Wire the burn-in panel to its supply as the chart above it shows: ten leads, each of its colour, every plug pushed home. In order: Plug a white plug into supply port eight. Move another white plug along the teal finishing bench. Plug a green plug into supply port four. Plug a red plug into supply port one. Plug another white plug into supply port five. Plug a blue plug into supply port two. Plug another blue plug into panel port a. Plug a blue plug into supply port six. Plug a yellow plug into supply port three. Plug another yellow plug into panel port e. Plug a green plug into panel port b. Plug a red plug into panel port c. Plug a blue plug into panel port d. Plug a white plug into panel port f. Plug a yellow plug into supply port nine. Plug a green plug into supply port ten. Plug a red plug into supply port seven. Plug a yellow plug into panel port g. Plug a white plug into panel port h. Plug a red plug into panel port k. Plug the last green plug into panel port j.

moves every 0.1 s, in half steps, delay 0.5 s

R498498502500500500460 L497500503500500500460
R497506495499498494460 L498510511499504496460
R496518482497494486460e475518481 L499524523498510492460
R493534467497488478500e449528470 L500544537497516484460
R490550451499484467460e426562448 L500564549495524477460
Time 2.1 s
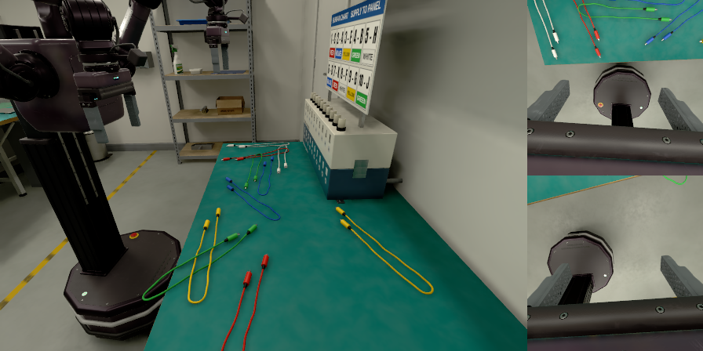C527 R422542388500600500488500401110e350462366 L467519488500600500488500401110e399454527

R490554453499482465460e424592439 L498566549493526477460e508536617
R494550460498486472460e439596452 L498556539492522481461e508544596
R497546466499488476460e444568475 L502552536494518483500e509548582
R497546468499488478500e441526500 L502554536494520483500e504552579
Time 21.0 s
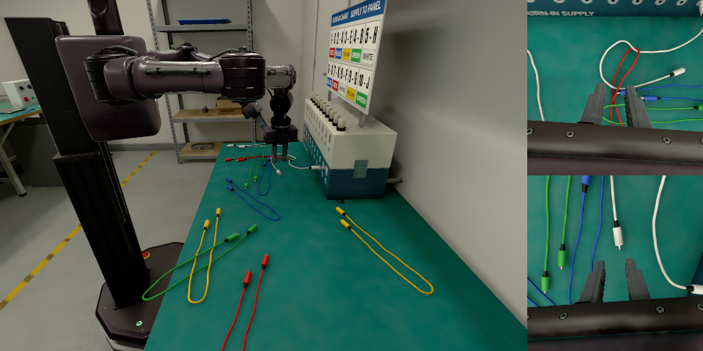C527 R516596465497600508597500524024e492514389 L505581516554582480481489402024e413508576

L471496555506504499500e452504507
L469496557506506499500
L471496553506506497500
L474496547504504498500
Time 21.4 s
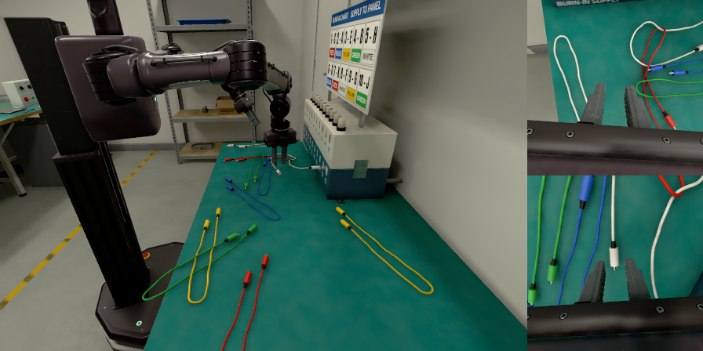C527 R516601470499600505595500531024e493509401 L495580534554582480474493404024e394508582

L479498534504504500500
L490498517
L496498504
hold
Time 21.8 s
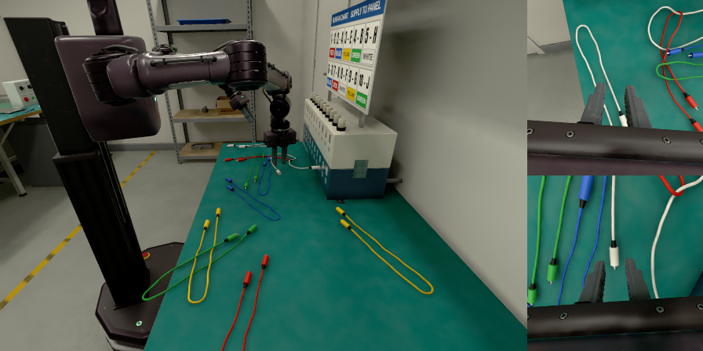C527 R516601470499600505595500531024e493509400 L488579547554582481470498404024e382510584

hold
hold
hold
R500498496 L499498494
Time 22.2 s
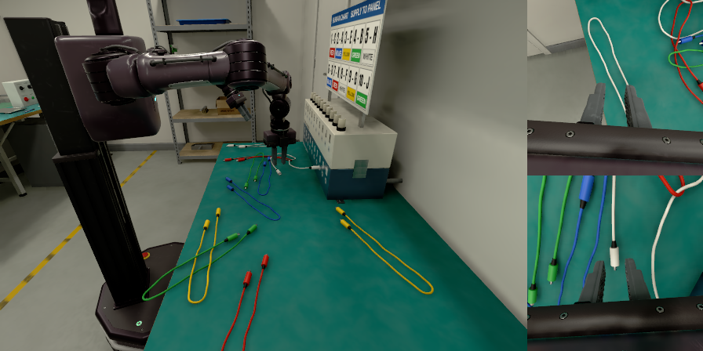C527 R516601470499600505595500531024e493509400 L485579553554582482468500405024e375511584

hold
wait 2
R496512500500502500500e501502508
R494526503500506500500e500498518
R494532503500506500500
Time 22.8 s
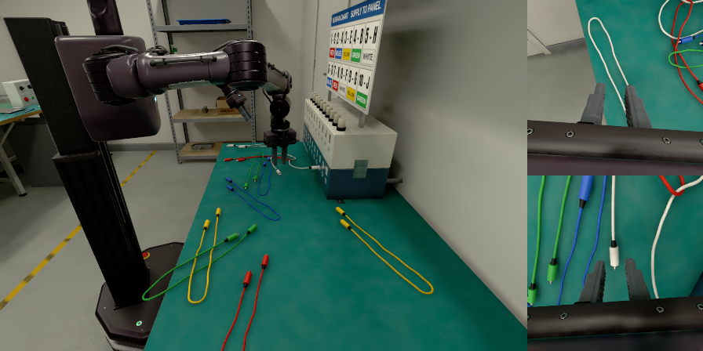C527 R516601470499600505595500531024e493509400 L485579553554582482468500405024e375511584

R496530500500504500500
R498528498
R498524498500502500500
R500514498
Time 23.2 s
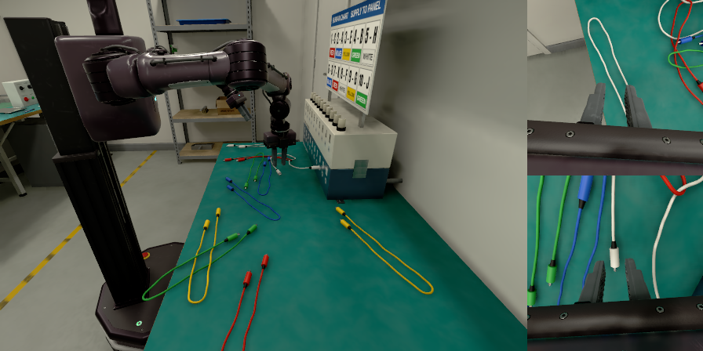C527 R516604470499600505596500529024e493509402 L485579553554582482468500405024e375512584

hold
hold
R498498498502500500476
hold
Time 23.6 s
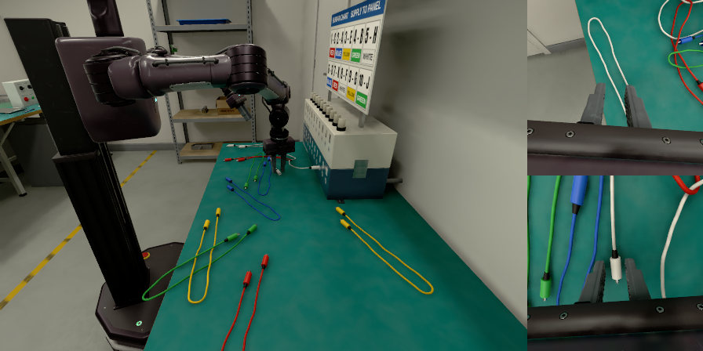C527 R516610471498600505596500527024e493511403 L485579553554582482468500405024e375512584

hold
hold
hold
hold
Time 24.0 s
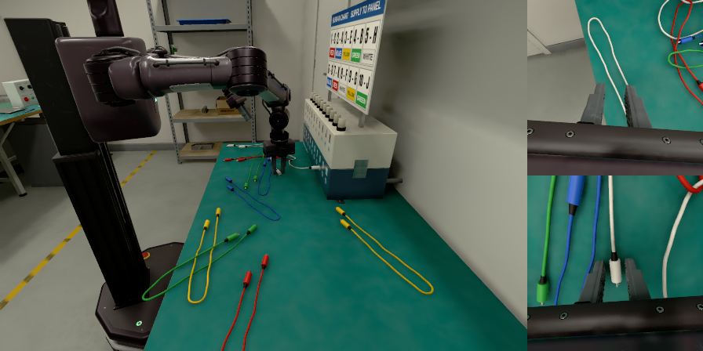C527 R516611471499600505596500527024e493513403 L485579553554582482468500405024e375512584

hold
hold
hold
hold
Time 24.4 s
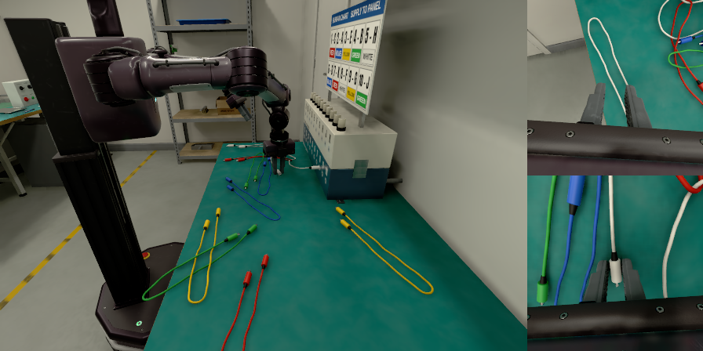C527 R516611471499600505596500527012e493513403 L485579553554582482468500405024e375512584

R498478496
R499456494500498500500
R502440484500494500500
R503432470500488500500
R507424449500480500500e492452459
R511424429500472500500e483432449
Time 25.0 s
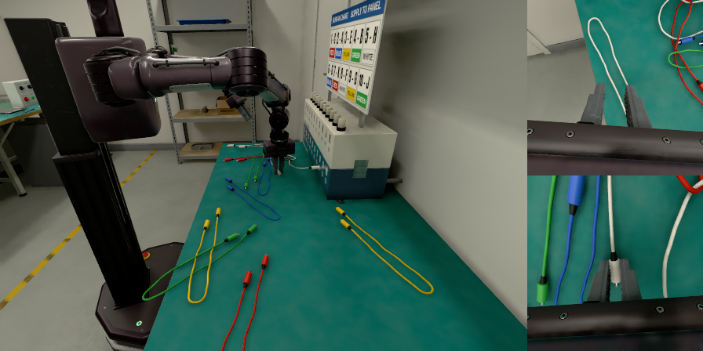C527 R516609471499600505596500527011e493512402 L485579553554582482468500405024e375512584

R512428414500466500500e479440444
R513440406498464500500e476460436
R516462398500462502500e476478436
R518486392500460502500e474490434
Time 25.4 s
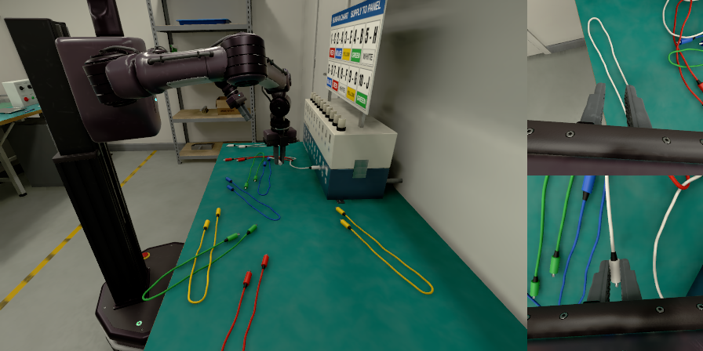C527 R516597466499600505594499534011e492506398 L485579553554582482468500405024e375512584

R518502388500458500500
R518510388498458500500
R518514388498460500500
R520516390500460498500
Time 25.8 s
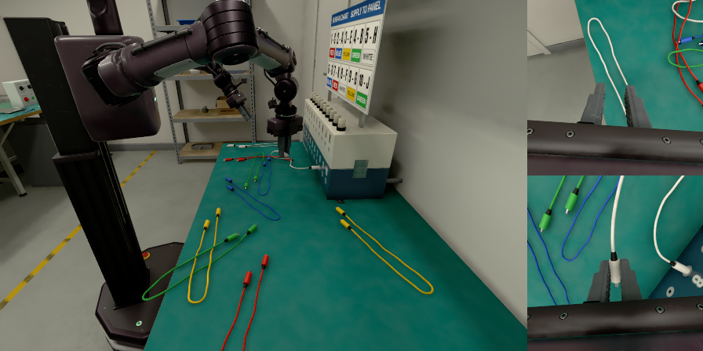C527 R520582445497600505580500560011e486493379 L485579553554582482468500405024e375511584

R518518390500458498500
R518520390500458500500
R516524390500460500500
R516526392500460500500
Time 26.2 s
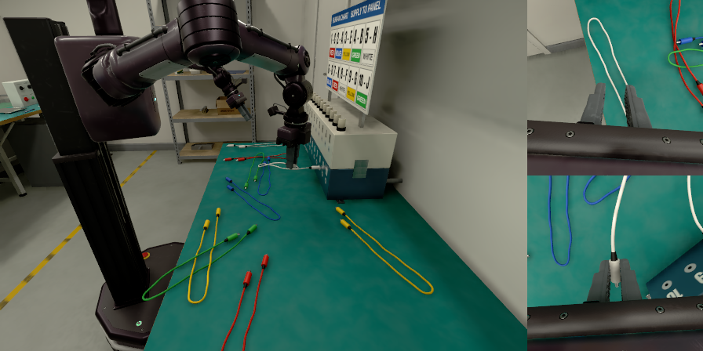C527 R525584420495600503558500582011e480494365 L485579553554582482468500405024e375511584

R517528398498460498500
R517532406498464498500
R511536429500472500500e499526492
R505542451500482500500
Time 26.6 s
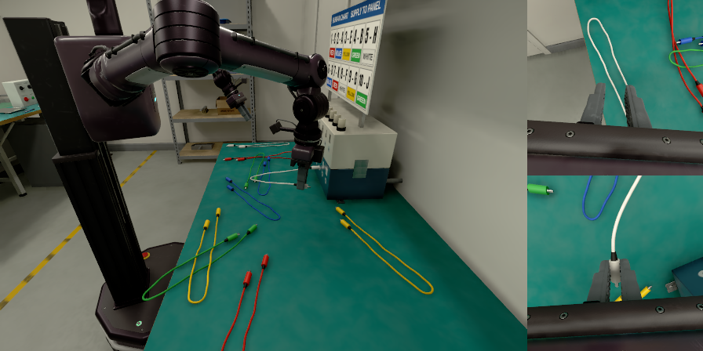C527 R529589396495600502530499595011e473498355 L485579553554582482468500405024e375511584

R502548476500490498500
R499550490500496498500e511526507
R498548498e511530507
R498540500e509530505
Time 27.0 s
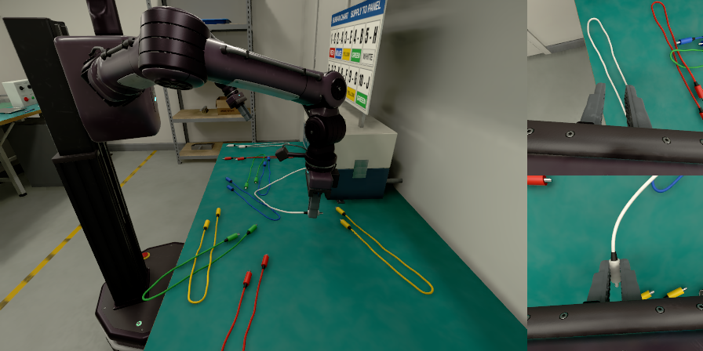C527 R532595377494600501506500600011e471500352 L485579553554582482468500405024e375511584

R498522500
hold
R498498502
hold
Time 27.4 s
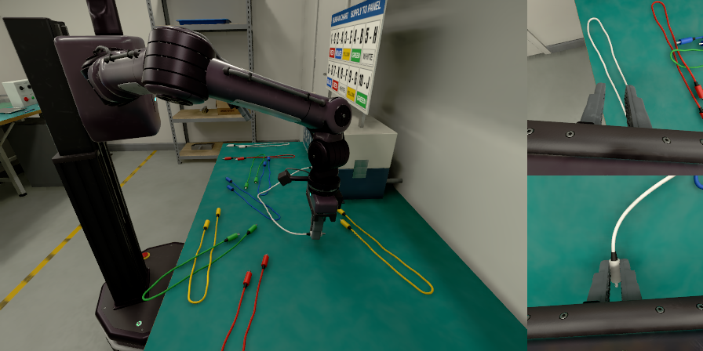C527 R533608372494600500499500600011e472508351 L485579553554582482468500405024e375511584

hold
hold
hold
R498498502
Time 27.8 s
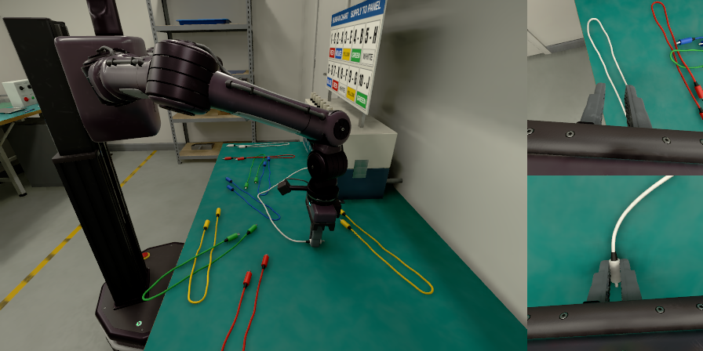C527 R533611372495600500499500600011e472510351 L485579553554582482468500405024e375511584

hold
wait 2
R498498500500500500513
hold
hold
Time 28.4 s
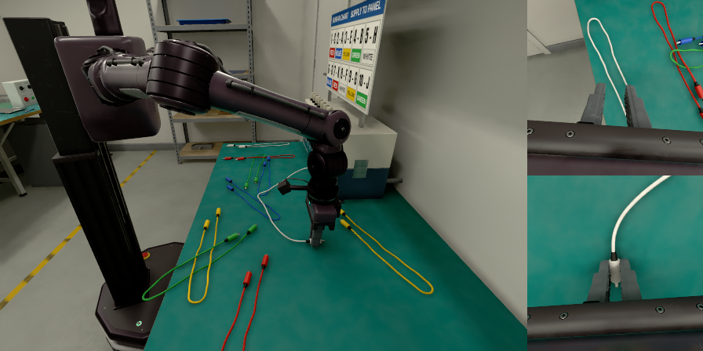C527 R533611373495600500499500600011e472510352 L485579553554582482468500405024e375511584

hold
hold
hold
hold
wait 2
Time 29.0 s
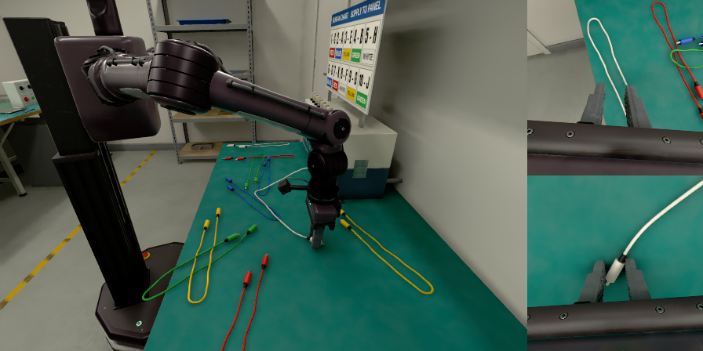C527 R533611373495600500499500600024e473510352 L485579553554582482468500405024e375511584

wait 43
R496478500500504500500 L500500482500506500500
R494456503500512502500 L502502458500516500500
R489446507501530508500 L504502431500526500500
R483446510501550512500 L506504413500532500500e550488499
R483452512503562514500 L509508399500538500500e564486496
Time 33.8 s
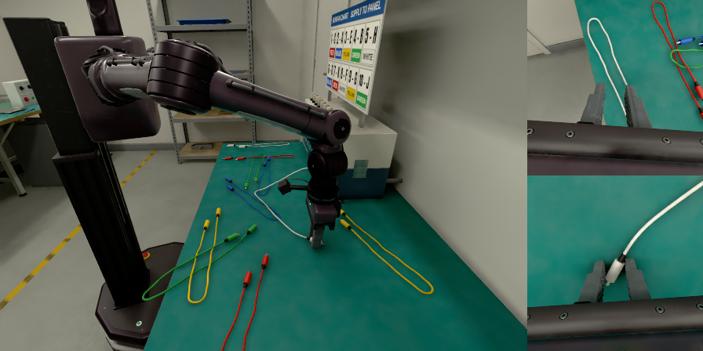C527 R533611373495600500499500600024e473510352 L485579553554582482468500405024e375511584

R479464512505568516500 L508510393500540498500e568490494
R479470512507568515500 L508512391500540500500e573494491
R479470512509568511500e487496487 L508512391498542500500e583494482
R479472512511568511500e478496480 L506514393498542500500e586496476
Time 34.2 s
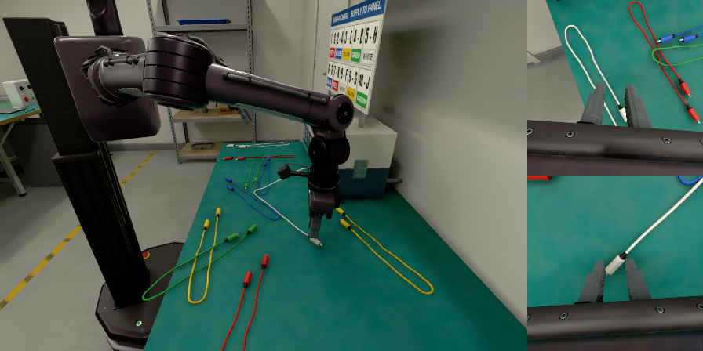C527 R532602374491600502516499599024e471508351 L486580542551582474455500411024e380511584

R479472514513568511500 L506514393500540498500e589498467
R477474514513568509500 L508516393500540498500
R477476514513568507500 L508518393500540500500
R479476514515568505500 L508520393500540500500
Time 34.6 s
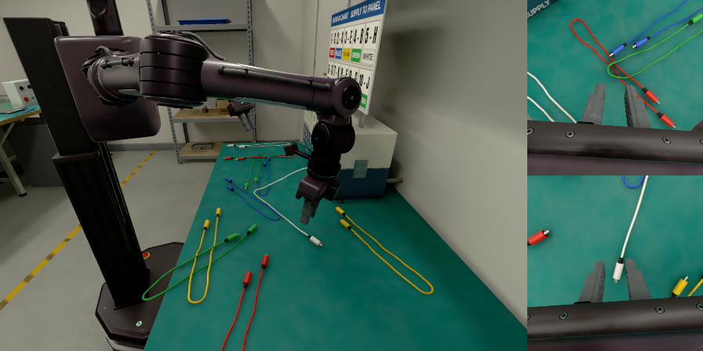C527 R527593376484598515568500574024e469507348 L489583515539582458427500432024e399508581

R479476514516568502500 L506522395500540500500e590506433
R479478514516568500500 L506522397498540500500e585504426
R479480514516568498500 L507524399498538498500e578508416
R479480514516568497500 L507524407500536498500
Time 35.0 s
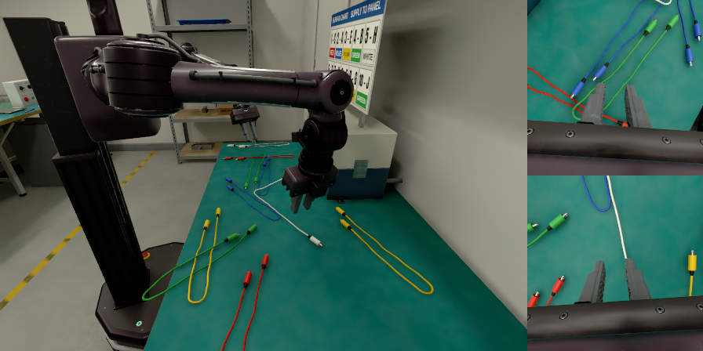C527 R524588379489595530593500536024e462509342 L491586494526582449411500454024e413508576

R477482514514568495500 L504526419500530500500
R479482514513568493500 L503528447500520500500
R479484514513564491500e421542497 L500530474500510498500
R483486514509552491500e440534502 L499516492500504498500
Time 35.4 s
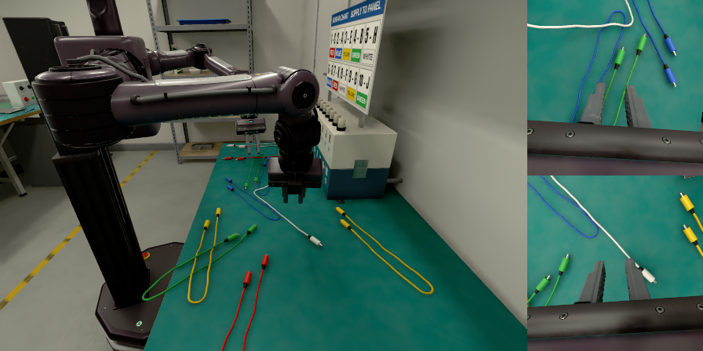C527 R519583382510590543598500478024e441517331 L493592467507582443401500487024e437510558

R487490511505538493500e464522503 L498504498
R492496505504520498500
hold
hold
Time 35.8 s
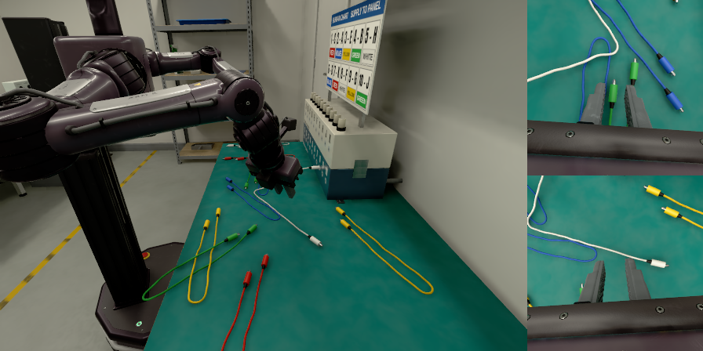C527 R515580384533585541578500437024e426524329 L495598455498582443400500503024e445512546

hold
hold
hold
L498498504
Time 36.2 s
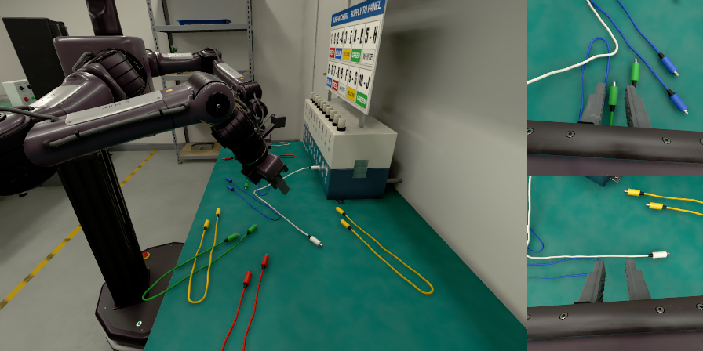C527 R514579386546582535561500421024e416530329 L495600454497582443400500504024e446514544

L499498506
hold
hold
hold
L496512500500502500500
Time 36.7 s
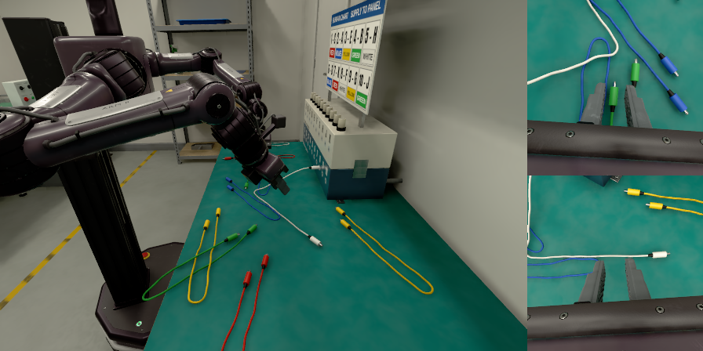C527 R514579386545582535561500421024e416530329 L495600454498582443400500504024e446514544

L496526500500504500500
L496532500
L498530500500502500500
L498528500
L498524500
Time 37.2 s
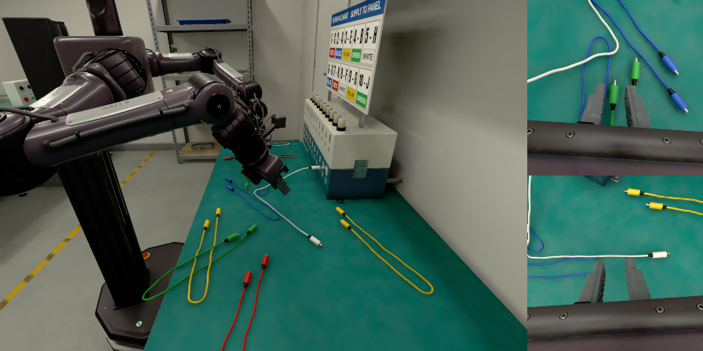C527 R514579386545582535561500421024e416530329 L495600454498582443400500505024e446514544

L498514502
hold
hold
L496502502500500500476
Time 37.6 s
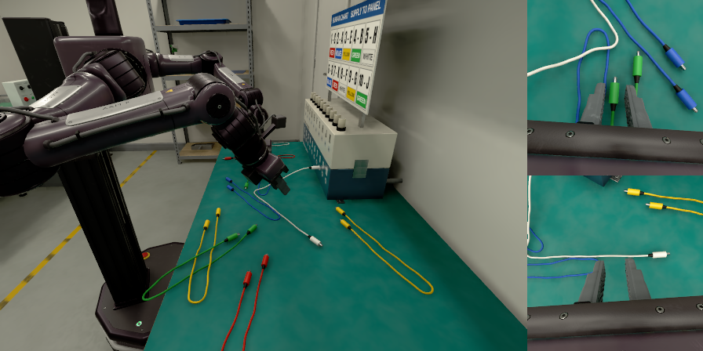C527 R514579386545582535561500421024e416530329 L494607454496582443400500507024e447518542

hold
hold
hold
hold
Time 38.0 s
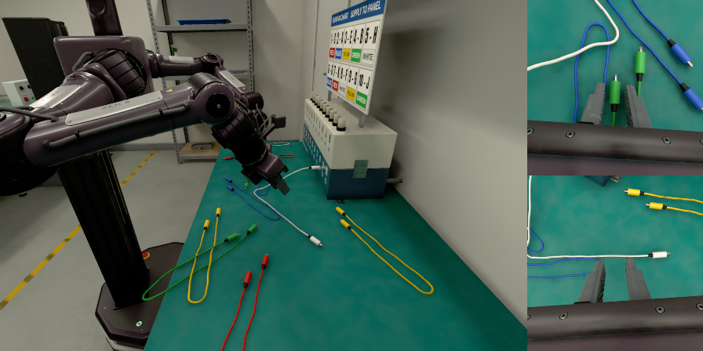C527 R513579386545582535561500421024e416530329 L494609454496582443400500507024e447519542

hold
hold
hold
L494482503
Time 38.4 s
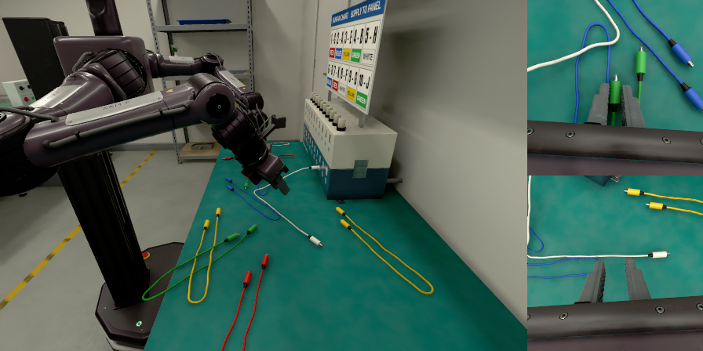C527 R514579386545582535561500421024e416530329 L495609454496582443400500507012e447519542

L496462504500498502500
L505440510500492500500e495464515
L514428517500484500500
L525420530500470500500
L534416541500458500500
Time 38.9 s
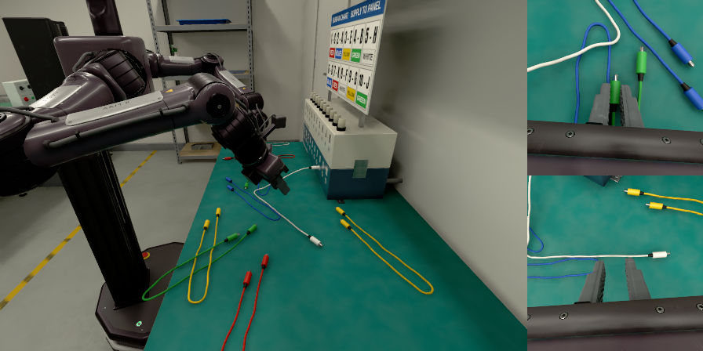C527 R514579386545582535561500421024e416530329 L494608454496582443400500507012e447518543

L543422554500450500500
L546438564500442500500
L547468570500436500500e471494535
L545496574500434500500e475504531
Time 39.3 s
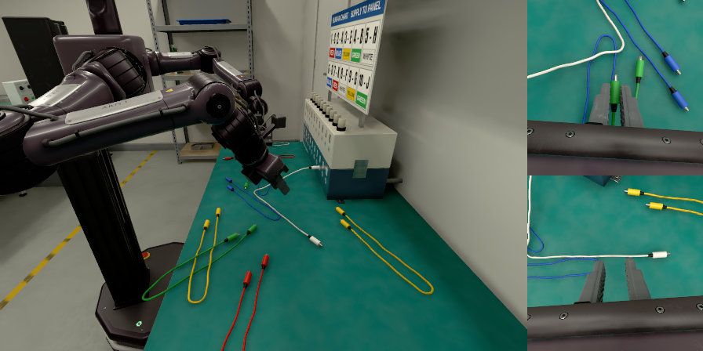C527 R513579386545582535561500421024e416529329 L497596457501582443400500497012e445512546

L545512576500432498500e482514522
L546520578500432498500e489516513
L546524578500432500500e498514502
L546526578500432500500
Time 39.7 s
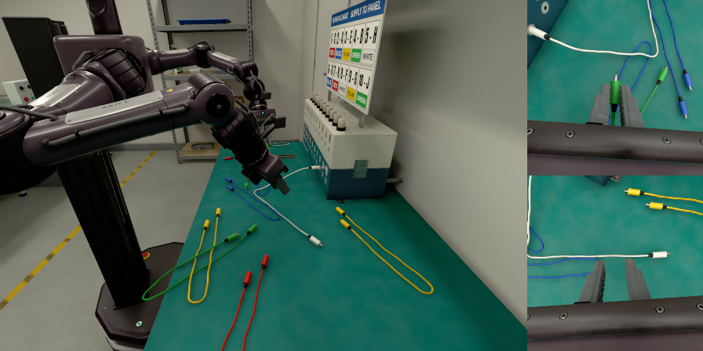C527 R513579386545582535561500421024e416529329 L508580472527582450412500452012e436507558

L545530576502434500500
L545534574502436500500
L544534558500448500500
L544530538500466500500
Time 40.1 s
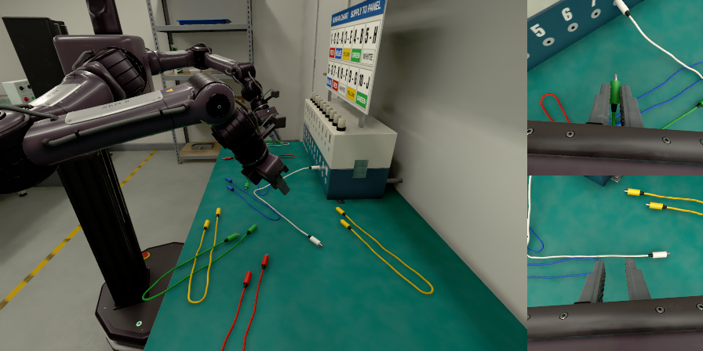C527 R513579386545582535561500421024e416529329 L517584487547582467443500418012e433510562

L544524520500482498500e527510467
L545520510500492498500
L543518504
L534516501
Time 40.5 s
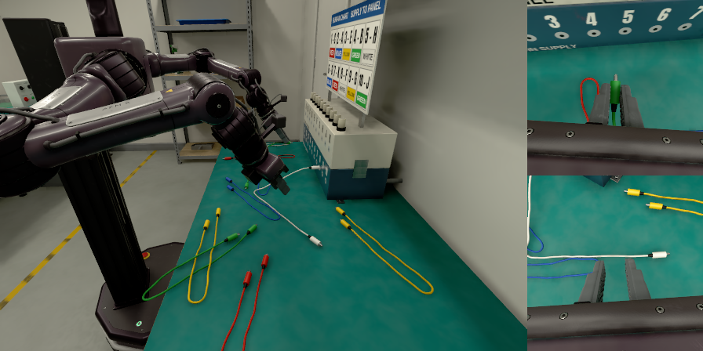C527 R514579386545582535561500421024e416530329 L529592504557582495492500400012e437516558

L518508500
hold
hold
hold
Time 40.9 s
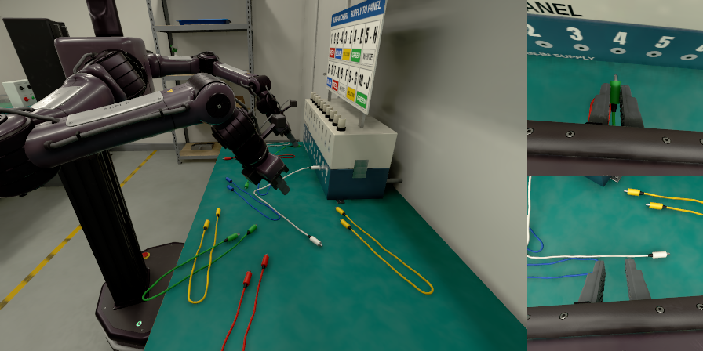C527 R514579386545582535561500421024e416530329 L539597507557582501501500400012e441517552

hold
L504496500
L510494499
L512494501
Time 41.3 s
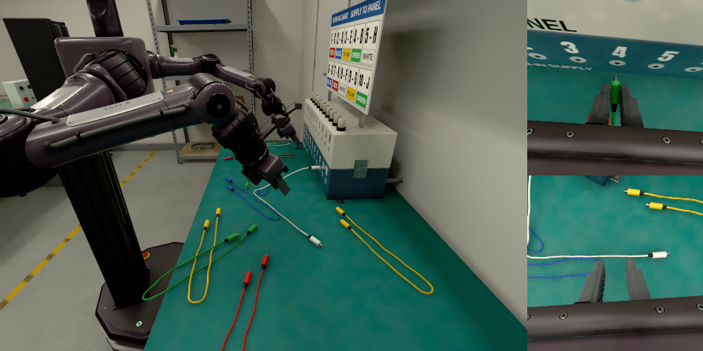C527 R514579386545582535561500421024e416530329 L542599507557582500501500400012e444519549

L514496503
L514498501
L514498501
L514498501
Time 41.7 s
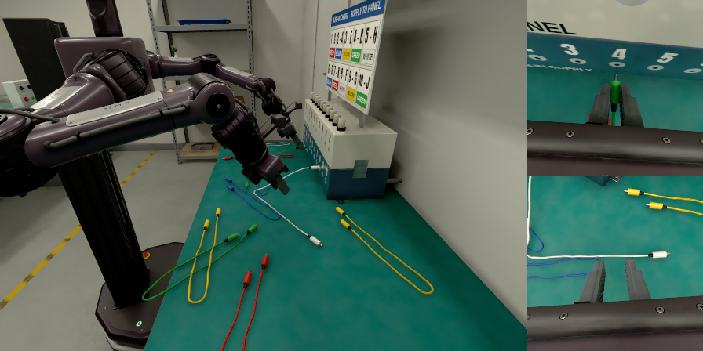C527 R514579386545582535561500421024e416530329 L544598507557582500501500400012e444519548

L516496502
L518496502
L520496502
hold
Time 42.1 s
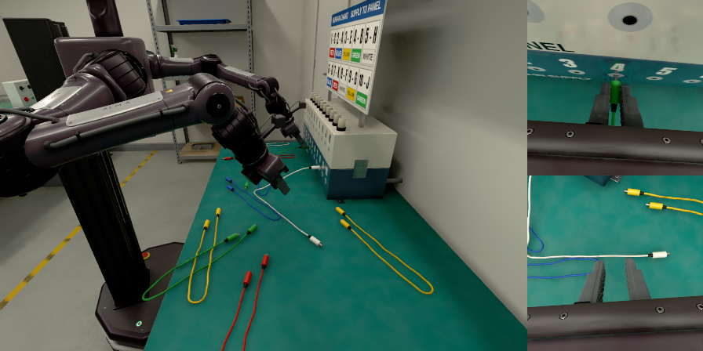C527 R513579386545582535561500421024e416530329 L546598507557582500501500400012e445520546

L510496501
L502496502
L494498501
L492498501
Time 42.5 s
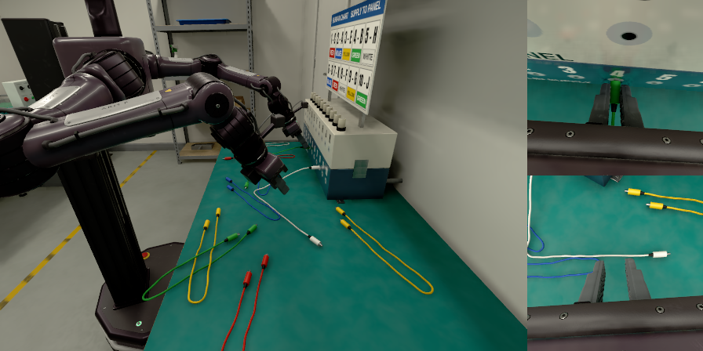C527 R513579386545582535561500421024e416530329 L548598507556583500501500400012e447520542

R496496500
hold
hold
L494496501500500500513
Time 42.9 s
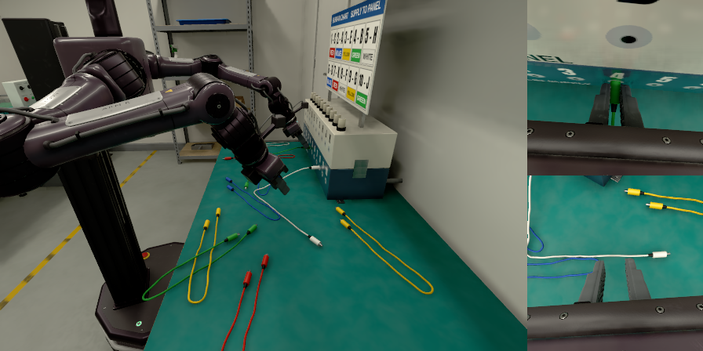C527 R514579386545582535561500421024e416530329 L548598507557582501501500400012e447520543

hold
hold
hold
hold
hold
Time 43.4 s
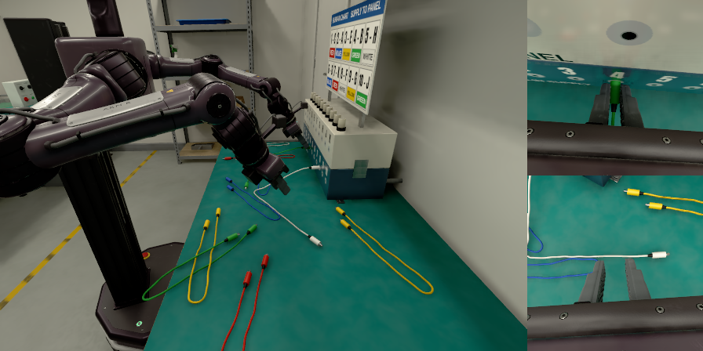C527 R514579386545582535561500421024e416530329 L548598507558582501501500400012e446520544

hold
L496500500
L492498501
L478488500
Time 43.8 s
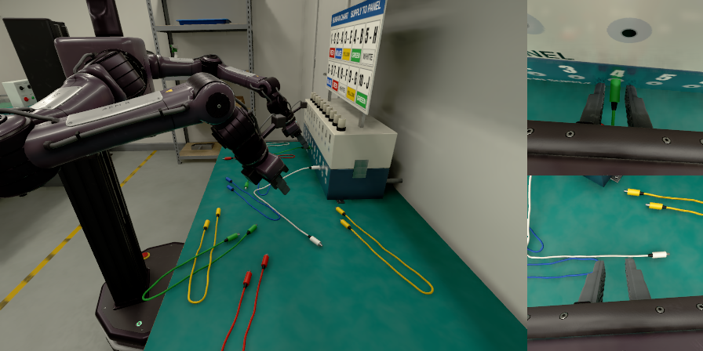C527 R513579386545582535561500421024e416530329 L548598507558582501501500400025e446520545

L460478500500502500500e486482523
L440470502500510500500e472474547
L428468503500522500500
L426476503500542502500
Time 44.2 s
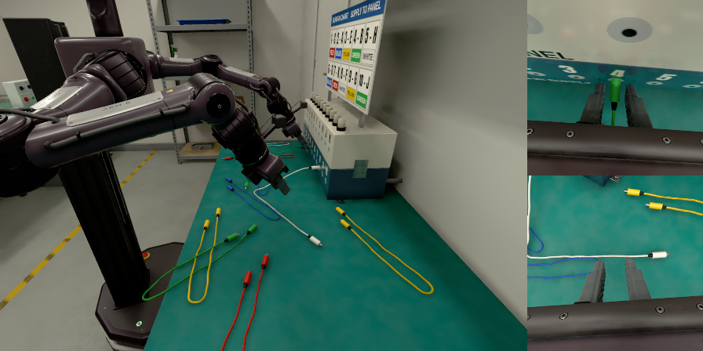C527 R514579386545582535561500421024e416530329 L548598507558582501501500400025e446520545

L434482500500560504500
L440492500500570504500e456482544
L446494499500574502500
L448496499500576502500
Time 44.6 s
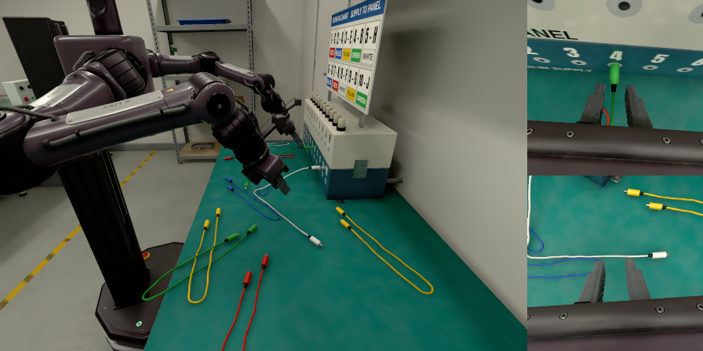C527 R514579386545582535561500421024e416529329 L540594506558582499498500400025e442516551

L450498499502576502500
L450500499502574502500
L450500499502572502500e513476487
L448500499502574502500e522470478
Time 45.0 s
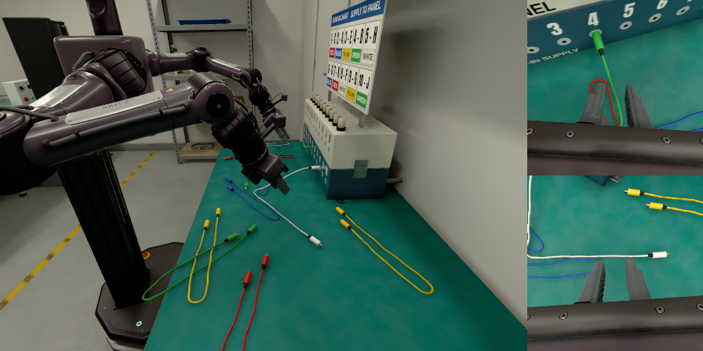C527 R514579386545582535561500421024e416530329 L524590506549583474452500412025e429512566

L448500501502574502500e529468469
L450502501502574500500e534468461
L450504499502574500500e540468452
L448506499502572500500e541466444
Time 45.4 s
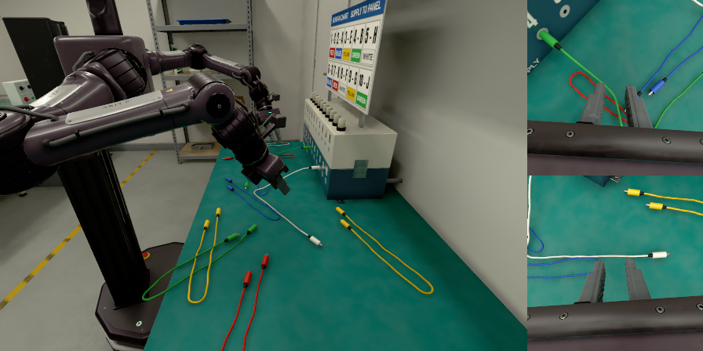C527 R514579386545582535561500421024e416530329 L514590506530584455416501446025e427509567

L448506499502572500500e540466438
L450506501504574500500e542478434
L450508501504574498500e538490436
L448510499502574498500e535498440
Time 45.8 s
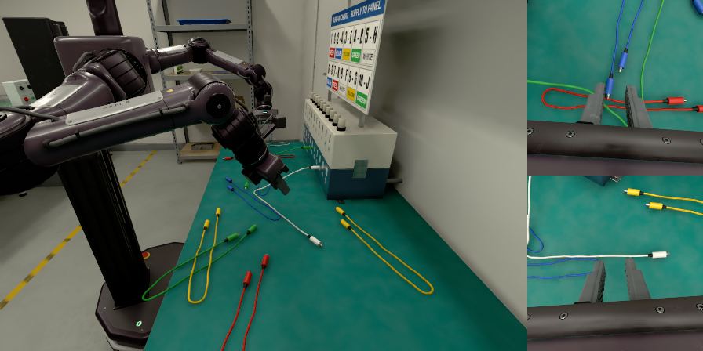C527 R514579386545582535561500421024e416530329 L504591506501585447400500499025e432502561

L448510499502572498500e531506445
L448512499502572498500e525498445
L450516499500570498500e519490448
L464522499500552498500e517504462
